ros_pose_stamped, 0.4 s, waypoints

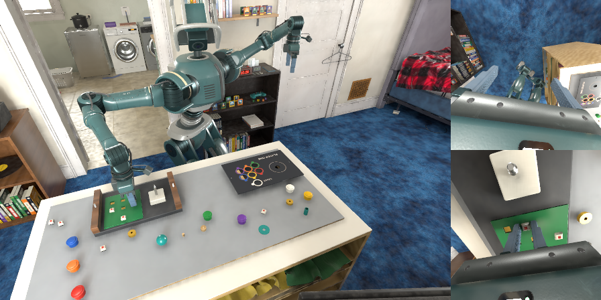R 134 -599 906, 1 0 -100, 79 -62 1, 22. L 370 347 1173, 0 0 -100, 50 -86 0, 110. Base. Camera 761 -941 1573, -43 69 -58, 85 52 -2
right_pose: {position: {x: 0.1336, y: -0.5989, z: 0.9058}, orientation: {x: 0.899, y: 0.438, z: 0.004, w: 0.002}}
right_gripper: {position: 0.0223}
left_pose: {position: {x: 0.3704, y: 0.3469, z: 1.1725}, orientation: {x: 0.966, y: 0.260, z: 0.000, w: 0.002}}
left_gripper: {position: 0.1100}
base: {forward: 0.0000, left: 0.0000, turn_left: 0.000}

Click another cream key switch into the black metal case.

right_pose: {position: {x: 0.1963, y: -0.5679, z: 0.9885}, orientation: {x: 0.870, y: 0.493, z: 0.004, w: 0.000}}
right_gripper: {position: 0.0280}
left_pose: {position: {x: 0.3704, y: 0.3470, z: 1.1724}, orientation: {x: 0.966, y: 0.260, z: 0.000, w: 0.002}}
base: {forward: 0.0000, left: 0.0001, turn_left: 0.000}
